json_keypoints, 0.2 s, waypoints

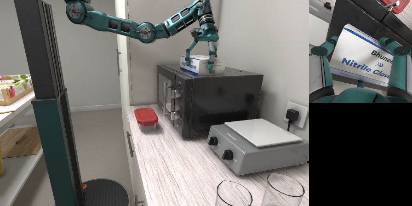R 592 -292 312, -5 4 -100, 1 100 4, 133, tips 0 -66 156, 52 30 154, -84 49 143. Camera 206 -1026 403, 21 92 -32, 97 -23 0
{"arm": {"points": [597.5, -296.8, 431.8, 591.4, -368.1, 308.9, 592.6, -215.6, 315.1], "thumb": [0.0, -66.1, 155.6], "index": [52.3, 30.2, 154.0], "middle": [-84.3, 48.7, 143.1]}}

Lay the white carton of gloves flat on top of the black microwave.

{"arm": {"points": [597.5, -297.1, 432.5, 590.9, -368.8, 309.3, 592.2, -214.7, 316.2], "thumb": [0.0, -68.0, 155.5], "index": [53.2, 31.2, 153.9], "middle": [-85.1, 49.1, 142.7]}}
